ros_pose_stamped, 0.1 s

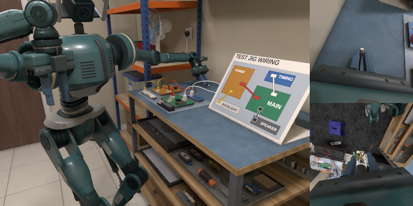R 314 -323 244, 0 0 -100, 0 100 0, 33. L 297 736 35, 63 -28 -73, -45 -89 -4, 13. Base. Camera 858 -648 424, -54 77 -33, 82 57 -4
right_pose: {position: {x: 0.3144, y: -0.3232, z: 0.2436}, orientation: {x: 0.000, y: -1.000, z: 0.001, w: 0.002}}
right_gripper: {position: 0.0328}
left_pose: {position: {x: 0.2973, y: 0.7362, z: 0.0350}, orientation: {x: 0.902, y: -0.223, z: 0.364, w: 0.068}}
left_gripper: {position: 0.0127}
base: {forward: 0.0000, left: 0.0000, turn_left: 0.000}

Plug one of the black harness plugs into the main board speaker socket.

left_pose: {position: {x: 0.3196, y: 0.7311, z: 0.0739}, orientation: {x: 0.884, y: -0.314, z: 0.344, w: 0.038}}
left_gripper: {position: 0.0000}
base: {forward: 0.0000, left: -0.0001, turn_left: 0.000}
